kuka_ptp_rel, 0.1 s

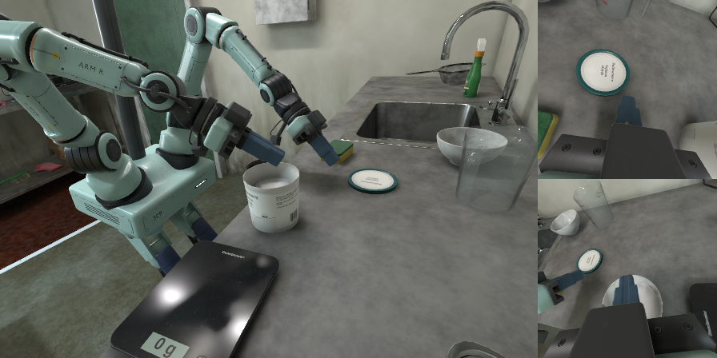R joints 64 10 76 112 -48 11 26, 480 -156 1060, 76 29 -57, 26 -95 -14, 0. L joints -47 29 -36 101 -25 5 32, 529 35 976, 71 -20 -67, -13 -98 15, 0. Torso joints 292. Camera 713 -594 1284, -44 76 -48, 89 46 -9

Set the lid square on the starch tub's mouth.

R: PTP_REL {A1 -6.81, A2 1.49, A3 -4.69, A4 -1.78, A5 -4.61, A6 2.84, A7 4.83}
R: GRIP(0.3)
L: PTP_REL {A1 0.97, A2 0.08, A3 0.83, A4 -0.85, A5 0.22, A6 1.14, A7 -0.23}
L: GRIP(0.3)
